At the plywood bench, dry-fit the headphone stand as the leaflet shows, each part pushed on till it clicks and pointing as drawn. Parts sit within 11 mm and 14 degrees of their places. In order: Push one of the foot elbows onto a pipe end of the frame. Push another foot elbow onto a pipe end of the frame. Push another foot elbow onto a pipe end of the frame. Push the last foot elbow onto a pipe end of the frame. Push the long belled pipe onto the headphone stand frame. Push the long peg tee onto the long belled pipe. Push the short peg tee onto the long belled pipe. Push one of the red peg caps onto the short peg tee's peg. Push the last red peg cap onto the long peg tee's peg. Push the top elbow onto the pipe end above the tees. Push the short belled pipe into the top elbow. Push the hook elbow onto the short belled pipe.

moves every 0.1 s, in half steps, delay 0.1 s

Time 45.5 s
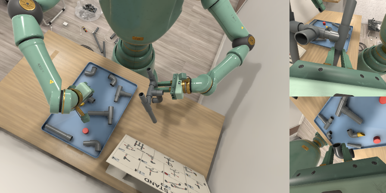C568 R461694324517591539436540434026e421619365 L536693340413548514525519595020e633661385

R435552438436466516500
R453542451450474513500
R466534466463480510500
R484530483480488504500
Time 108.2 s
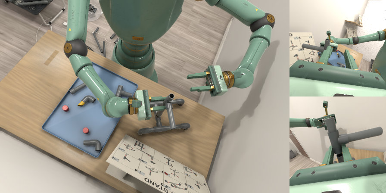C568 R547674314599502513513501401026e450668366 L561653328401500486486500599042e648645400

hold
R500508500
R502518500500498498500
R502520500
R502514500
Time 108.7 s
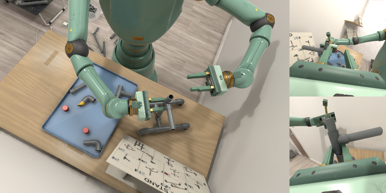C568 R547677314599501514514501401026e452669366 L561653328401500486486500599042e648645400

R500510500
R500510500
hold
hold
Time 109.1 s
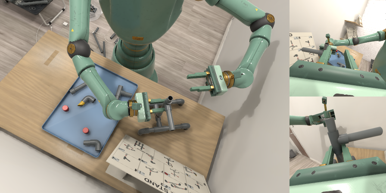C568 R547679313599501514514501401026e453669366 L561653328401500486486500599042e648645400

hold
R498506502
R500512502
R500514500
R500512500
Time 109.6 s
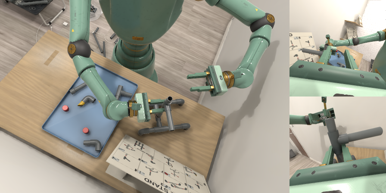C568 R547680314599501514514501401026e454670366 L561653328401500486486500599042e648645400

R500514502498500502500
R500516500
R498520500499500504500
R500524500
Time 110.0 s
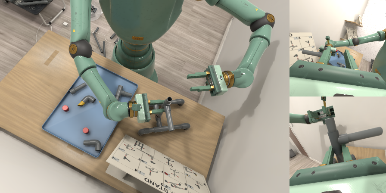C568 R547682314599501514514500401026e455670367 L561653328401500486486500599042e648645400

hold
R500520500
R500512498
R500504498500500502500
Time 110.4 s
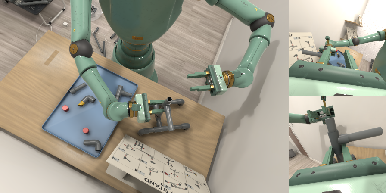C568 R547682314599501515515500401025e455670366 L561653328401500486486500599042e648645400

R500496500
R500492500
hold
R498492500
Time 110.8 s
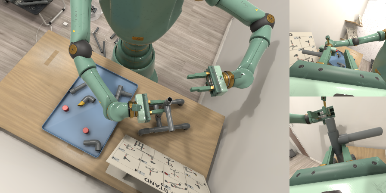C568 R547681313599502515515501401025e455670366 L561653328401500486486500599042e648645400

R498494502500500498500
hold
hold
hold
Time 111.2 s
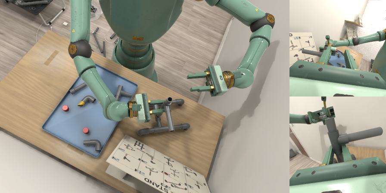C568 R547681313599501515515500401025e454670366 L561653328401500486486500599042e648645400

R500504500
R498510500500500500521
hold
hold
hold
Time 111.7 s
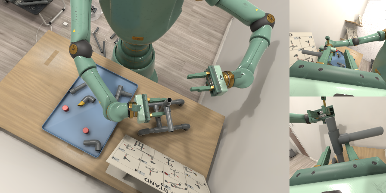C568 R547682313599501515515500401046e455670366 L561653328401500486486500599042e648645400

R498500500
R489502498
R475502497
R456504495
R443506494500500500504
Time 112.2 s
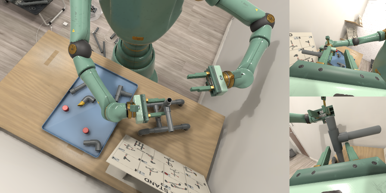C568 R543683313599502514514501401046e452670367 L561653328401500486486500599042e648645400

R443506502497496503500
R448502517493488508500
R448502544483474518500
R439506568473460528500
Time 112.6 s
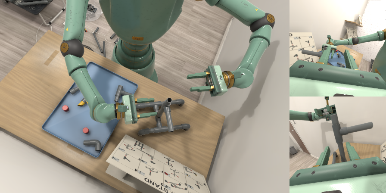C568 R533684314598504518518499402050e445670367 L561653328401500486486500599042e648645400

R431514580469450535500
R428524581468446540500
R428538575466444540500
R430548566464444541500
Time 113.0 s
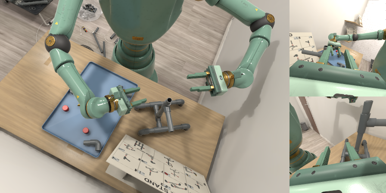C568 R519687329584533544550487414050e434660365 L561653328401500486486500599042e648645400

R431562560464442541500
R433572551464442543500
R441582541466444542500
R446586532466446540500
